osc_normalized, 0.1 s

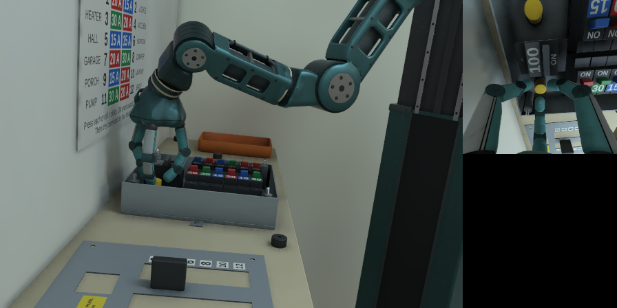R 505 -198 61, 0 2 -100, -27 96 1, 31, tips 0 -24 152, 20 12 153, -20 12 153. Base. Camera 901 513 300, -61 -76 -23, -79 60 10

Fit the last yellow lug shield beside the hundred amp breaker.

[0.000, -0.003, 0.007, -0.011, -0.003, -0.001, 0.59, 0.000, 0.000, 0.000, 0.000, 0.000, 0.000, 0.000, 0.000, 0.000, 0.000, 0.000, 0.000]
